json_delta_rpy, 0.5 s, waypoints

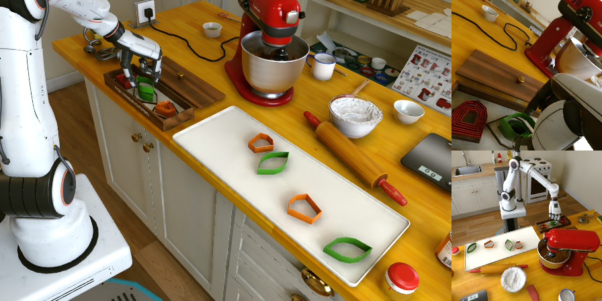R 481 405 980, -1 -1 -100, 99 -15 -1, 26, tips 21 34 177, 21 100 178, 9 63 91, -14 60 82, -31 59 74. Base. Camera 39 -600 1649, 47 58 -67, 81 -58 6

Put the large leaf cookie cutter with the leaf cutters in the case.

{"arm": {"position": {"x": -2.3, "y": -1.1, "z": -3.5}, "grip": 0.08, "thumb": {"thumb_x": 0.2, "thumb_y": 6.5, "thumb_z": -1.0}, "index": {"index_x": 0.6, "index_y": -6.3, "index_z": -1.0}, "middle": {"middle_x": 0.0, "middle_y": 0.0, "middle_z": -0.1}, "ring": {"ring_x": -0.2, "ring_y": 0.3, "ring_z": -0.2}, "little": {"little_x": 0.5, "little_y": 0.0, "little_z": 0.0}}, "base": {"forward": -0.1, "left": -0.1, "turn_left": 0.0}}
